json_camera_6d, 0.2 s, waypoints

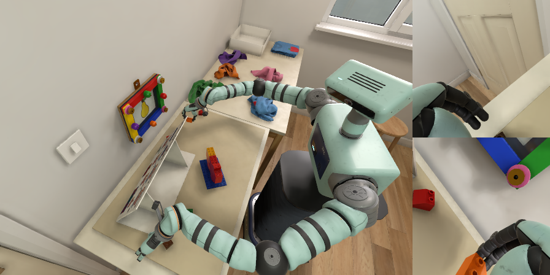R -91 -103 1113, -7 64 77, -97 -23 11, 26, tips 13 20 104, 17 59 105, 3 59 105. L -215 383 717, -35 45 82, 53 -63 57, 41, tips 13 -12 104, 18 -66 105, 3 -66 105. Base. Camera 868, 6 -65 -76
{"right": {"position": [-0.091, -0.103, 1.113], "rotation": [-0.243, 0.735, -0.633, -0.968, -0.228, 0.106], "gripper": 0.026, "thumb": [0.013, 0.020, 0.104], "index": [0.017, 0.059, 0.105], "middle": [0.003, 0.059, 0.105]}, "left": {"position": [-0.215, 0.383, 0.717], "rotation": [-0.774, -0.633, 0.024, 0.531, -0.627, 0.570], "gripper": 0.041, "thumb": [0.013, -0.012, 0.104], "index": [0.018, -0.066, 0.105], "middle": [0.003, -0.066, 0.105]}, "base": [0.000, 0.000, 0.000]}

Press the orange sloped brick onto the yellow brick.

{"right": {"position": [-0.069, -0.078, 1.071], "rotation": [-0.148, 0.749, -0.646, -0.987, -0.152, 0.050], "gripper": 0.011, "thumb": [0.015, 0.040, 0.098], "index": [0.017, 0.045, 0.101], "middle": [0.003, 0.052, 0.103]}, "left": {"position": [-0.215, 0.383, 0.717], "rotation": [-0.774, -0.633, 0.024, 0.531, -0.628, 0.569], "gripper": 0.041, "thumb": [0.012, -0.012, 0.104], "index": [0.018, -0.066, 0.105], "middle": [0.003, -0.066, 0.105]}, "base": [0.000, 0.000, 0.000]}
